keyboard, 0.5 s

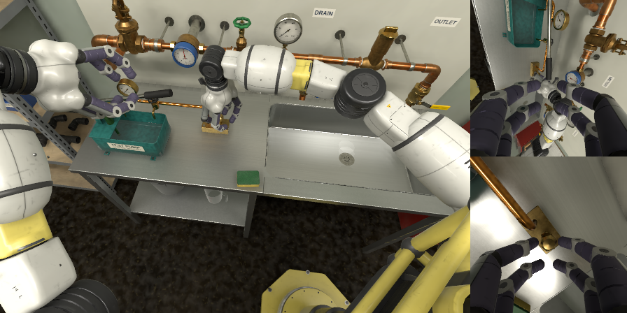R -48 876 742, 6 99 10, 68 -11 73, 44, tips 29 -35 234, 29 34 234, -29 23 230, -29 -22 230. L -319 493 537, 39 70 60, -7 -63 77, 38, tips 29 32 234, 29 -31 234, -29 -31 234, -29 31 234. Camera 965, 0 85 53, 100 -1 0

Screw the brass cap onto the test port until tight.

R> d5 w23 q51 l2 x1 thumb 1 1 1 index 0 -2 0 middle 0 6 1 ring 0 -5 1 L> a6 f37 w49 k2 q3 l1
